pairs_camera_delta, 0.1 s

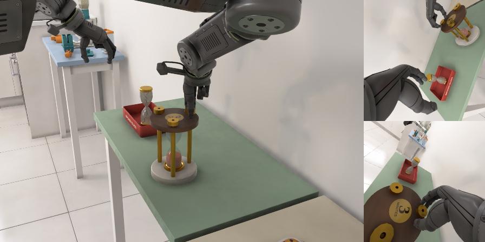R 21 -28 911, -1 91 41, 1 -41 91, 32, tips 12 16 105, 20 61 106, 5 61 106, -8 35 48, -18 34 44. L -241 -178 1053, -4 73 69, -100 3 -9, 50, tips 13 -7 105, 20 -71 106, 5 -70 105, -8 -34 56, -18 -32 50. Base. Camera 533, 1 -91 -42

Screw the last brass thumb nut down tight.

R: position x=+2 y=-1 z=+1 rotation rx=+0.9 ry=-18.7 rz=-8.7 grip=+4 thumb thumb_x=+0 thumb_y=-2 thumb_z=+0 index index_x=+0 index_y=+4 index_z=+0 middle middle_x=+0 middle_y=+2 middle_z=+0 ring ring_x=+0 ring_y=-1 ring_z=+4 little little_x=+0 little_y=-1 little_z=+4 | L: position x=+0 y=+0 z=+0 grip=+1 thumb thumb_x=+0 thumb_y=+0 thumb_z=+0 index index_x=+0 index_y=+1 index_z=+0 middle middle_x=+0 middle_y=+1 middle_z=+0 ring ring_x=+0 ring_y=+0 ring_z=+0 little little_x=+0 little_y=+0 little_z=+0 | base forward=+0 left=+0 turn_left=+0.0
